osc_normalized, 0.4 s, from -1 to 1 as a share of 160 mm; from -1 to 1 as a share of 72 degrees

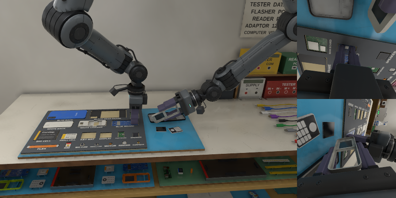R 221 26 66, 32 84 -43, -10 48 87, 49. L 278 129 28, 3 4 -100, -93 38 -1, 13. Base. Camera -499 472 499, 81 -42 -40, -46 -89 1

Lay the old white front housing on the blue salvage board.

[-0.046, -0.026, 0.045, 0.101, 0.167, -0.046, 0.25, 0.000, 0.000, 0.000, 0.000, 0.000, 0.000, 0.73, 0.000, 0.000, 0.000]
